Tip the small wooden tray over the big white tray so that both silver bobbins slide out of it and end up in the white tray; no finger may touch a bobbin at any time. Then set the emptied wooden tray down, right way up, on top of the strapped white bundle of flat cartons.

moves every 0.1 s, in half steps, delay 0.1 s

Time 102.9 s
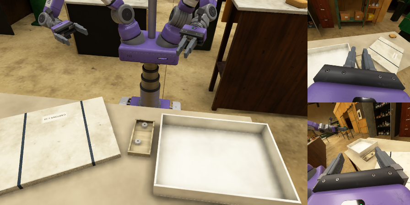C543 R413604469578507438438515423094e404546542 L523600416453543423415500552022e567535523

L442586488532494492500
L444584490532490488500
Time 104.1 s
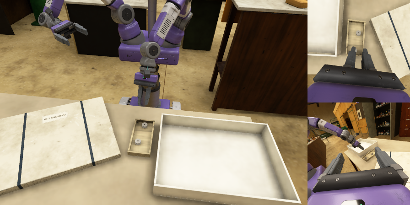C543 R413604469578507438438515423094e404546542 L488656411489588454402498520022e532556487

L466584492508488496500
L472574492506492498500
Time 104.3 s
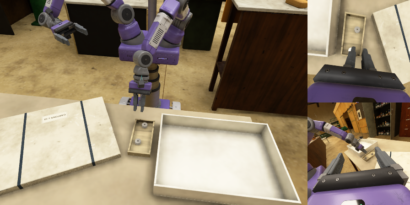C543 R413604469578507438438515423094e404546542 L484666410494591458401500514022e525564482

L478556494
L486540494
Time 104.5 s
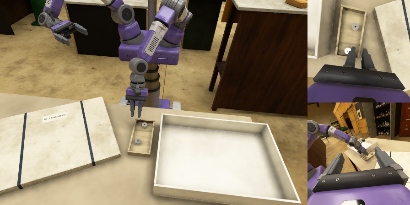C543 R413604469578507438438515423094e404546542 L481674410495591460401500512022e520571479

L492522496
L498508498
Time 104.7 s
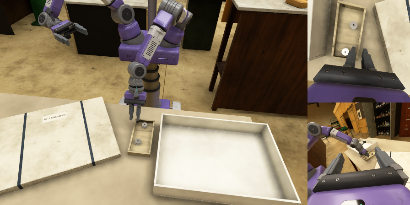C543 R413604469578507438438515423094e404546542 L480678409495591460401500512022e518575478

hold
hold
L500512496
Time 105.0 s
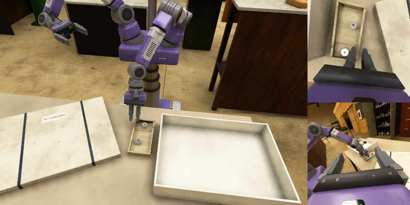C543 R413604469578507438438515423094e404546542 L479678409495591459401500512022e518576478

L498524492
L496536488
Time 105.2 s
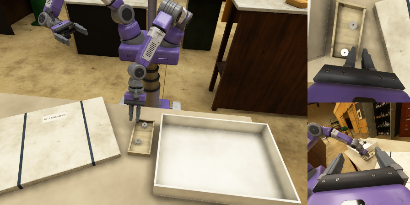C543 R413604469578507438438515423094e404546542 L479679409495591459401500512022e518577477

L496542484
L498540484
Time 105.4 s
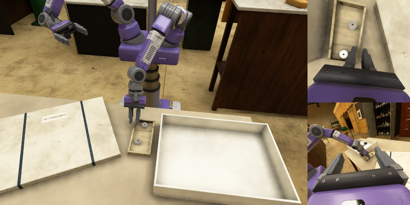C543 R413604469578507438438515423094e404546542 L479683407495591459401500512022e517581476

L498530486
L498520492
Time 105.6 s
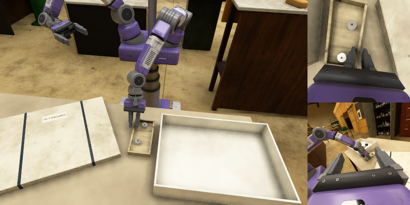C543 R413604469578507438438515423094e404546542 L479688405495591460401500512022e516586475

L498512494
hold
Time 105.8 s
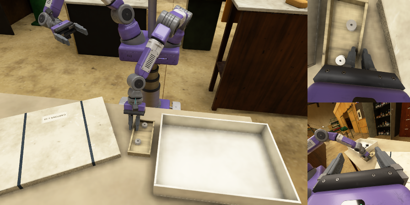C543 R413604469578507438438515423094e404546542 L479690404495591460401500512022e516589474

hold
hold
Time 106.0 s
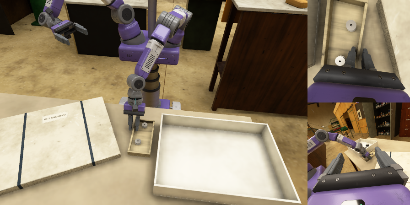C543 R413604469578507438438515423094e404546542 L479690404495591459401500512022e516589474

L500506498500500500478
hold
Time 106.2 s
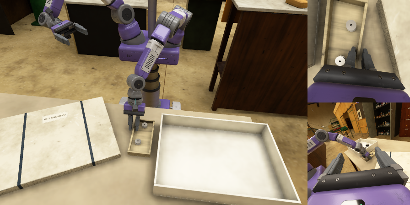C543 R413604469578507438438515423094e404546542 L479690404495591459401500512022e516589474

hold
hold
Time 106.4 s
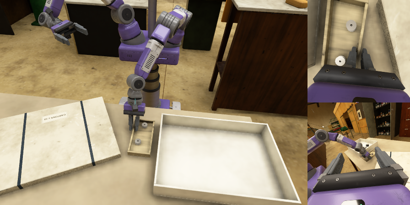C543 R413604469578507438438515423094e404546542 L479690404495591459401500512008e516589474

hold
hold
L500496500
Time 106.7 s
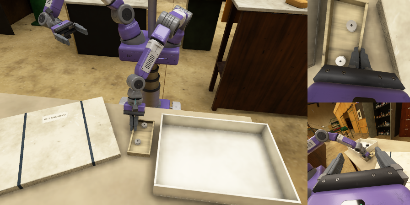C543 R413604469578507438438515423094e404546542 L479690404495591459401500512008e516589474

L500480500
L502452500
